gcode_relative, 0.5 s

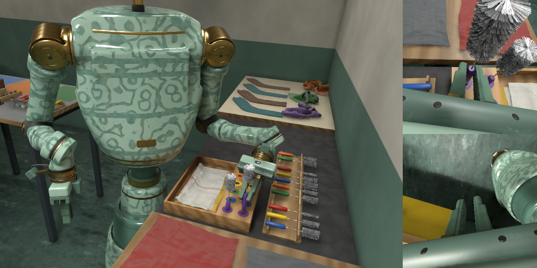R 247 -237 46, 13 -1 -99, -99 9 -13, 15. L 336 266 103, 57 -57 -59, -71 -70 0, 13. Base. Camera 987 -77 646, -86 26 -43, 27 96 5

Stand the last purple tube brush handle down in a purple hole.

T2 G91 G1 X0.7 Y0.8 Z-12.7 A-0.5 B0.2 C0.0 S9.1
